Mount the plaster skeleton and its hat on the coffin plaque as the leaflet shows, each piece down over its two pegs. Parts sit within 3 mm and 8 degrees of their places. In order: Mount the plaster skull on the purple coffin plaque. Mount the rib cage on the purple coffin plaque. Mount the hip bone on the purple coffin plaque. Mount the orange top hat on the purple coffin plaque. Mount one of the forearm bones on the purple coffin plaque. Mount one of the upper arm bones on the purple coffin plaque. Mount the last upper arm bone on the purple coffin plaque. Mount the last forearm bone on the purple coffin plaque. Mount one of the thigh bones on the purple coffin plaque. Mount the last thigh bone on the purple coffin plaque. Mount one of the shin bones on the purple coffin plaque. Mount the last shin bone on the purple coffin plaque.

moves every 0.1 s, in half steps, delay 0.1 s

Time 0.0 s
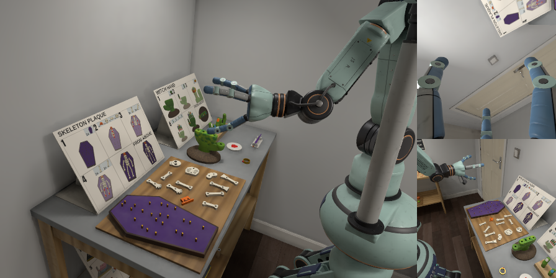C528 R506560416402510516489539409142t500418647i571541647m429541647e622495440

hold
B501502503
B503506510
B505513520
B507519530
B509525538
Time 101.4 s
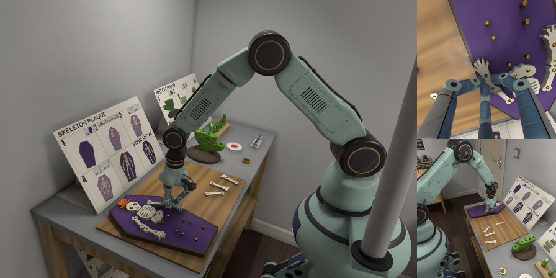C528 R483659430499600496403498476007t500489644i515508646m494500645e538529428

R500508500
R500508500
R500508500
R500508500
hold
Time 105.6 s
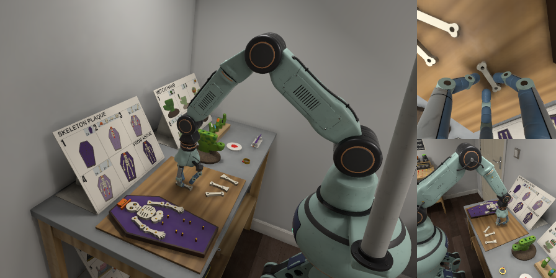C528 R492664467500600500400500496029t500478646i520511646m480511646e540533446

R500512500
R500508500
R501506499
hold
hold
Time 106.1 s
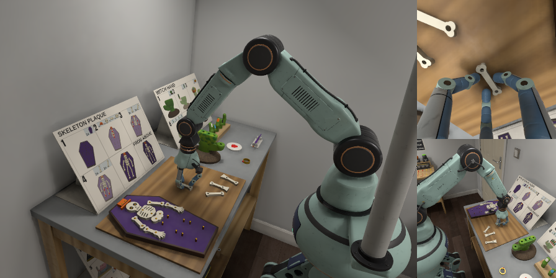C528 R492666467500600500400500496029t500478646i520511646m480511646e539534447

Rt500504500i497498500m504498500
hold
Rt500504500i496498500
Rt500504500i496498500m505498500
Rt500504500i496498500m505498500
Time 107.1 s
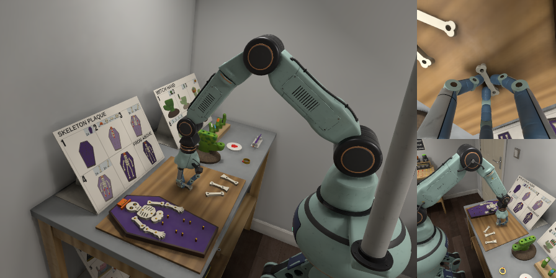C528 R492666467499600500400499496017t500485647i514509647m484509647e540534447

Rm506497499
Rm507497499
Rm507496499
Rm507497499
Rt500501500i497499499m504498498
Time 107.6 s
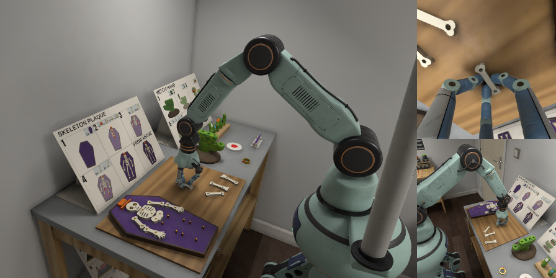C528 R491666467499600501400499496016t500484647i516509647m488506648e540534447

Rt500505498i492496497m508496495
Rt500509496i488493494m512493492
Rt500509496i487493493m513494492
Ri487492493
Rm510498496
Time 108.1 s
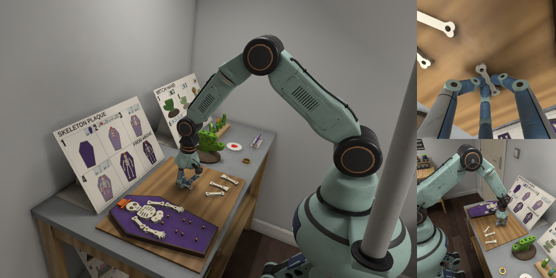C528 R492666467500600500400500496007t500489645i514509646m493501644e540534447

hold
Rm510499496
Rm510499495
R500500500501498499500
R500494500
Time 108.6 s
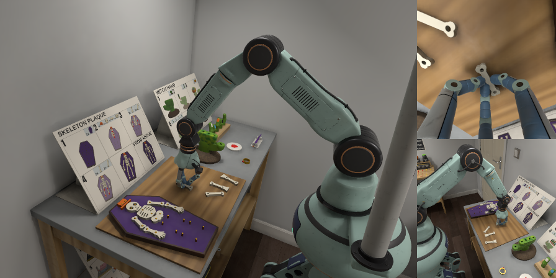C528 R492666467500600500400500495007t500489645i514508646m493501645e540534447

R501484499500500500500
R501470493
R497462483
R493458458
R490458430m510500495
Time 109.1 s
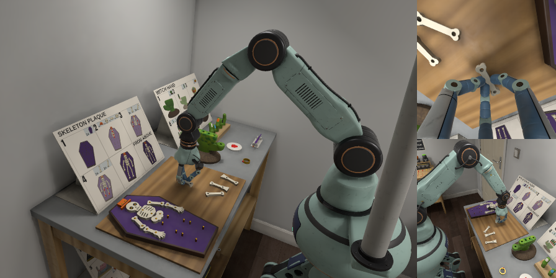C528 R491659464500600500400500495007t500489645i514508646m493501644e542530445

R489466404500502500500
R487476389
R486486379499502499500
R486496379
R486504379499502499500m510501496
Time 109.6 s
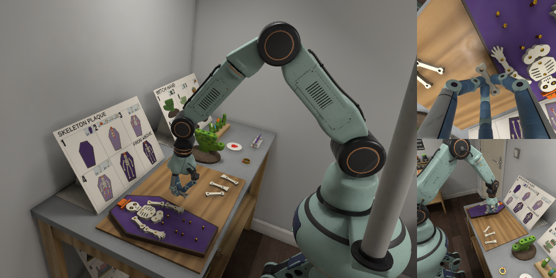C528 R488652435500600501400500496007t500489645i514508646m493501644e543523430

R486510382
R488512400
R491512420
R493510449
R498510476500502500500
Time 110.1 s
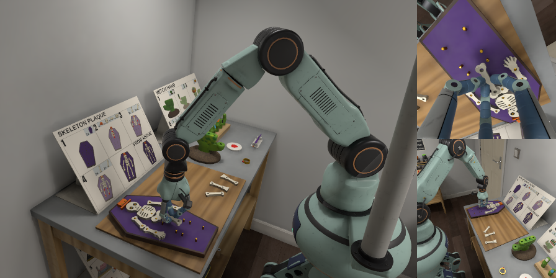C528 R485655408501600501400501497007t500489645i515508646m493501645e540525416

R498508493
R499504499499500501500
R500502500
hold
hold
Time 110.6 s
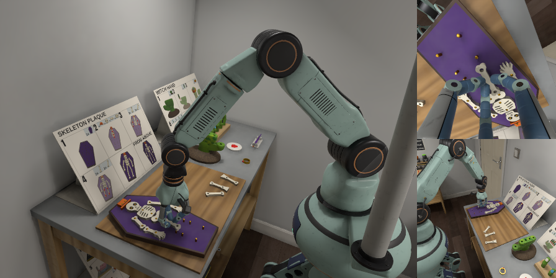C528 R485656406500600500400500498007t500489645i515508646m493501645e539527414

Rm511502496
hold
hold
R499502501499502501500
R499506501497504503500
R499508501497504503500
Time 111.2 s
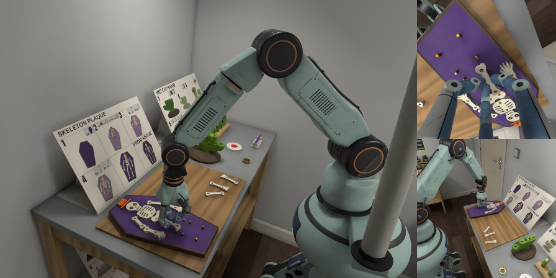C528 R484656406500600500400500498007t500489645i515508647m493502645e539527415

R499510501t501504498i486492492
R500508500
R500506500
R500506500
R500508500
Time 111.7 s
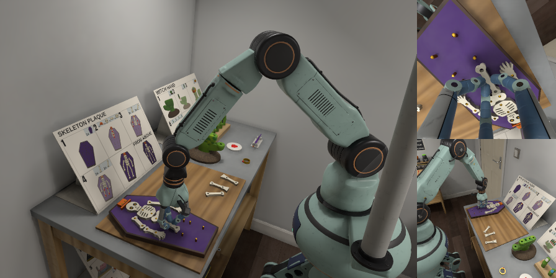C528 R484659406499600499400499500007t500489645i515508647m493502645e538528415

R500508500
R500508500t501503498
R500508500t501503498
R500506500t501503498
Rm510502495
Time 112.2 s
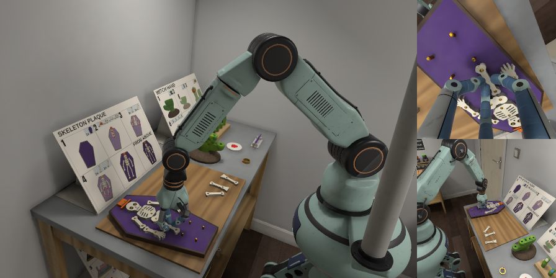C528 R484661406499600499400499500007t500489644i515508646m493501645e537529415

hold
Rt501503499
Rt501503499m510502496
Rt501503499
Rt500502499i493496496m505501498
Rt500500499i500499500m501500500
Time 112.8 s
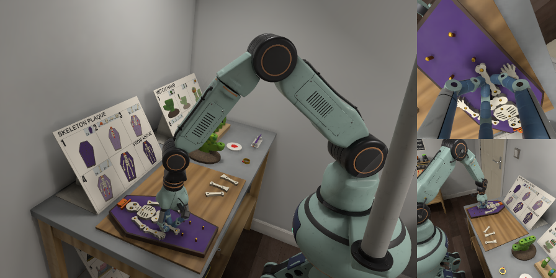C528 R484661406499600499400499500007t500489645i515508646m493502645e537529415

R500498500t500498500i501501500m499501500
Rm499501500
Ri500500499m499501500
Rt500497500i502501500m497502500
R500498500t500493501i504502500m490508501
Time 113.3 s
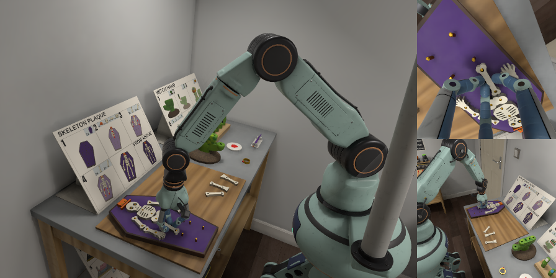C528 R484661406499600499400499500011t500487645i517510647m492502645e537529415

Rm489509501
Ri501500500m493506502
Rt500498501i499499500
hold
R500496500
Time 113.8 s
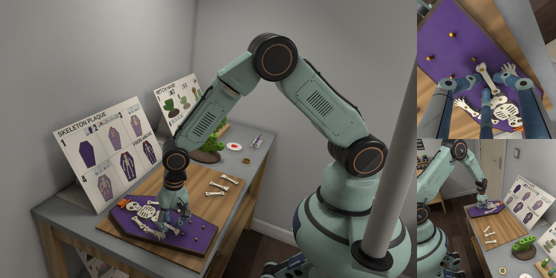C528 R484661406499600499400499500026t500480646i519511647m481510647e537529415

R500488500
R503478503499502501500
R507470510499508507500
R520462528499522513500t500498500i501501500m499501500
R539458554499540516500
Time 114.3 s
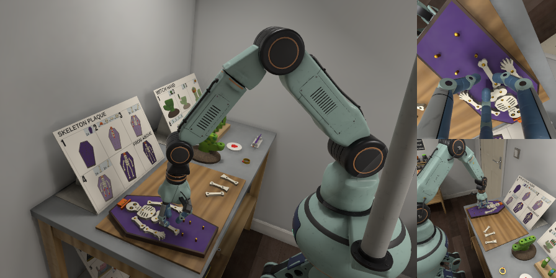C528 R485655408495600498400495505026t500479646i518510647m482510647e540525416

R558464581496560516500
R573474600493578516500
R579492611493586510500
R582512617493588502500
R578530613491586492500
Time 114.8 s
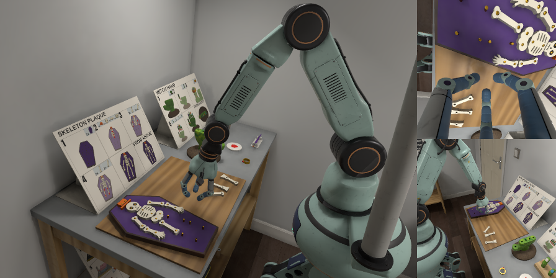C528 R503649433482598501427485566029t500478646i519511647m481511647e556512427

R573540609491584483500
R559542589491568480500
R543540565492550479500
R525532538495528485500
R510522515498510493500
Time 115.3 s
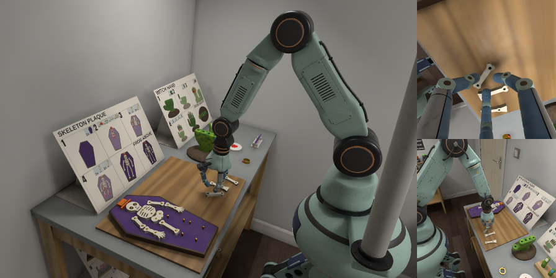C528 R520659457497600500480499598029t500478646i519511647m481511647e554516441

R502512504500502497500
hold
hold
hold
R501502499
R501506499501500499500
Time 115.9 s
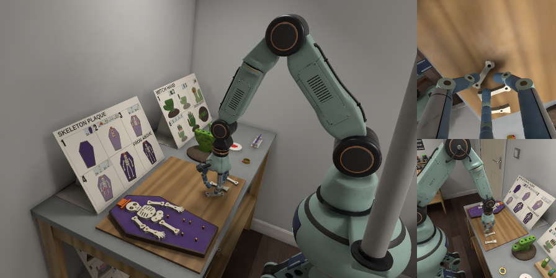C528 R521661458500600500482500598029t500478646i519511647m481511647e552519444

R501510499
R500512497
R501512499
R500510500
R500510500
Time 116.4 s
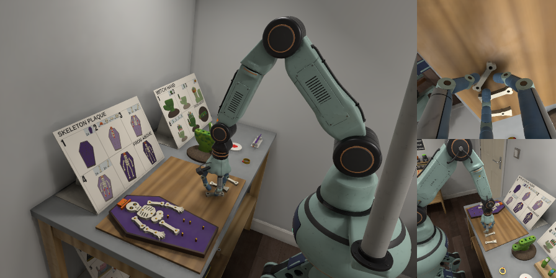C528 R521664458500600500482500598029t500478646i519511647m481511647e550521444

R500512500
R500510500
R500506500
R500504500
Rt500505500i496497500m505498500
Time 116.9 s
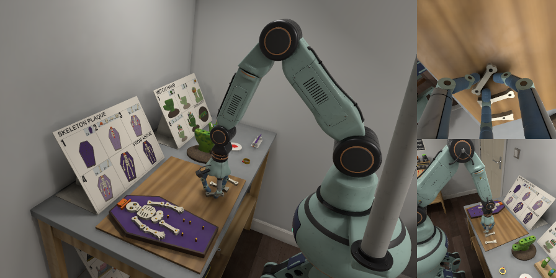C528 R521666458500600500482500598029t500478646i519511647m481511647e549522445

hold
Rt500505500m505498500
Rt500505500i495497500m506497499
Rt500505500i495498500
Rt500499500i495498500m506497499
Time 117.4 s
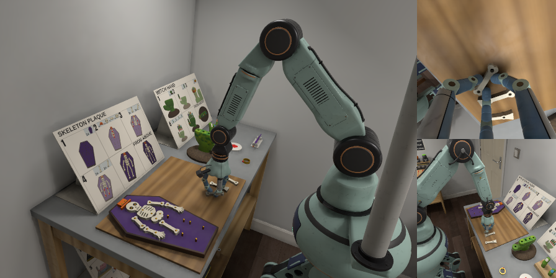C528 R521666458500600501482500598019t500484647i515508647m483510647e549522445

Rt500499500i500500499m505497500
Rm505496500
Rm505496500
Ri501500500m505496499
Rm503497499
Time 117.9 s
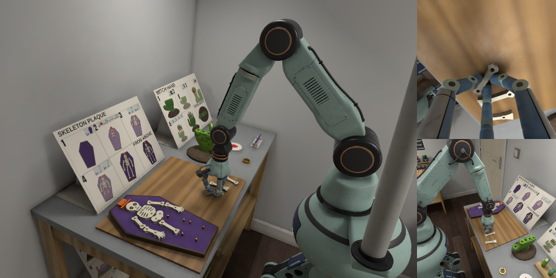C528 R521666458500600501482500598015t500482647i514508646m489508648e549522445

Rt500505498i496497499m505495497
Rt500509496i491495496m510493494
Rt500512495i489493494m513491492
Rt500511495
hold
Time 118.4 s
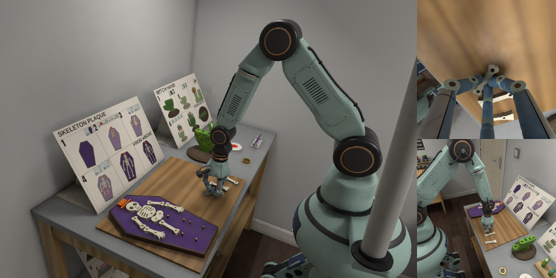C528 R521666458500600500482500598007t500485646i508507644m495507645e549523445

hold
R499494501
R497482500
R496470493500502500500
R490462485500504500500
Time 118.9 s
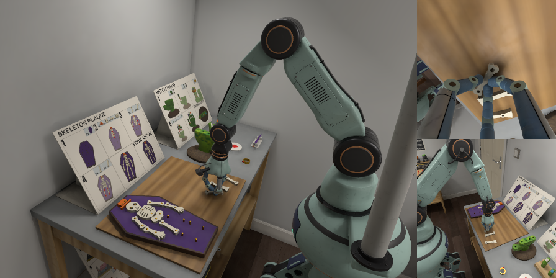C528 R520664458500600500482500598007t500485646i508507644m495507645e550521444

R471458464500510500500
R450458439500516500500
R433466414500522500500
R421478400499526499500
R417492396499526499500
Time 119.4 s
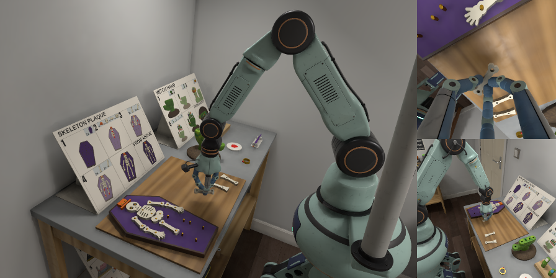C528 R508653441500600501497499600007t500484646i508507644m495507645e552516434

R420504399499526501500
R430510411499522501500
R443512426499518501500
R464512454499512501500
R484510479499506501500
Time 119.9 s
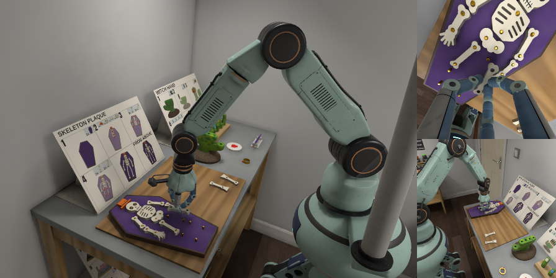C528 R489655418501600500517499599007t500484646i508507644m495507645e543523421

R496508493
R499506499
hold
hold
hold
hold
